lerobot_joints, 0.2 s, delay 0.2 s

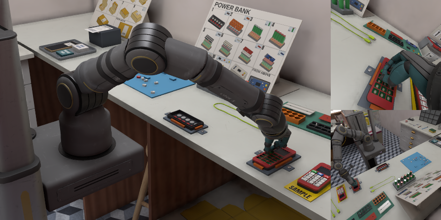R joints 83 50 43 91 11 33 -54, 451 -298 22, 3 28 -96, 99 -10 0, 0, tips 14 34 91, 16 43 92, 6 36 62. Torso joints 507. Base. Camera -417 -909 640, 57 70 -44, 77 -63 0
{"j1.pos": 82.8, "j2.pos": 50.0, "j3.pos": 42.6, "j4.pos": 91.4, "j5.pos": 11.0, "j6.pos": 33.0, "j7.pos": -53.5, "grip.pos": 0, "thumb_x.pos": 14.1, "thumb_y.pos": 34.4, "thumb_z.pos": 91.1, "index_x.pos": 15.8, "index_y.pos": 43.5, "index_z.pos": 92.4, "middle_x.pos": 5.6, "middle_y.pos": 36.1, "middle_z.pos": 62.0, "t1.pos": 506.7, "forward.pos": 0.0, "left.pos": 0.0, "turn_left.pos": 0.0}

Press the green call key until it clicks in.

{"j1.pos": 82.5, "j2.pos": 51.4, "j3.pos": 42.2, "j4.pos": 91.3, "j5.pos": 10.8, "j6.pos": 31.9, "j7.pos": -54.2, "grip.pos": 0, "thumb_x.pos": 15.5, "thumb_y.pos": 36.9, "thumb_z.pos": 88.2, "index_x.pos": 17.3, "index_y.pos": 38.6, "index_z.pos": 88.9, "middle_x.pos": 5.6, "middle_y.pos": 36.1, "middle_z.pos": 59.0, "t1.pos": 506.5, "forward.pos": -0.2, "left.pos": -0.1, "turn_left.pos": 0.0}
